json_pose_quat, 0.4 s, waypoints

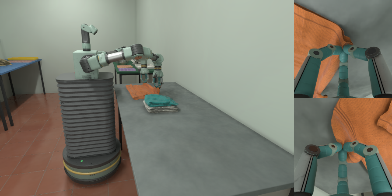R 606 -139 72, 5 0 -100, -50 87 -3, 2, tips 0 -10 143, 7 4 143, -7 3 143. L 563 163 45, 10 0 -100, 50 87 5, 0, tips 0 9 143, 5 -6 143, -4 0 141. Base. Camera 156 -1557 473, 23 92 -32, 97 -23 2
{"right": {"position": [0.606, -0.139, 0.072], "rotation": [0.025, -0.259, 0.965, -0.007], "gripper": 0.002, "thumb": [0.000, -0.010, 0.143], "index": [0.007, 0.004, 0.143], "middle": [-0.007, 0.003, 0.143]}, "left": {"position": [0.563, 0.163, 0.045], "rotation": [0.046, 0.259, 0.965, 0.013], "gripper": 0.000, "thumb": [0.000, 0.009, 0.143], "index": [0.005, -0.006, 0.143], "middle": [-0.004, 0.000, 0.141]}, "base": [0.000, 0.000, 0.000]}

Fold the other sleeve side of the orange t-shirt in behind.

{"right": {"position": [0.568, -0.140, 0.099], "rotation": [0.040, -0.259, 0.965, -0.012], "gripper": 0.013, "thumb": [0.000, 0.008, 0.132], "index": [-0.016, -0.009, 0.125], "middle": [0.015, -0.008, 0.125]}, "left": {"position": [0.550, 0.162, 0.053], "rotation": [0.071, 0.259, 0.963, 0.020], "gripper": 0.015, "thumb": [0.000, -0.009, 0.132], "index": [-0.017, 0.009, 0.124], "middle": [0.016, 0.010, 0.125]}}
